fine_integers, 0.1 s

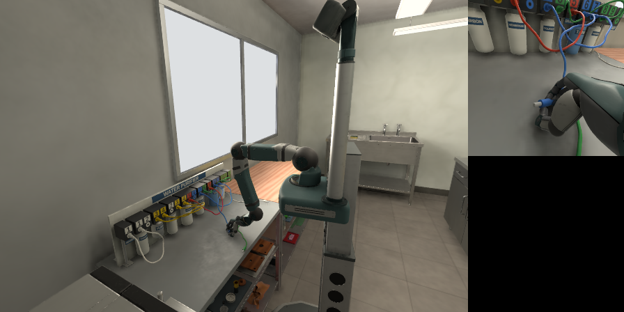R 475 -39 -3, 41 38 -83, 69 -73 0, 6, tips 18 32 106, 18 62 108, 6 44 74. Base. Camera -6 1002 768, 37 -90 -25, -93 -37 -4
47516,-3873,-292,-26170,-10450,-7996,603,1762,3213,10617,1786,6233,10785,596,4399,7414,0,0,0

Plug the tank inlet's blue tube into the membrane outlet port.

47538,-3741,-393,-26130,-10433,-7974,556,1758,3194,10694,1786,6133,10785,595,4395,7386,15,0,-1
